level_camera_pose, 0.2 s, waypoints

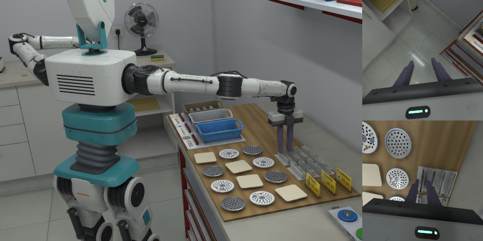R 371 787 1540, 0 100 0, 98 0 22, 26. L -439 625 2113, 19 91 38, 90 0 -44, 60. Base. Camera 1665, -3 38 92, 100 7 0
R593697635500600500598500522026 L390656778519591538590500456060 B500500500

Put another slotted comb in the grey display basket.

R593700635500600500598500522025
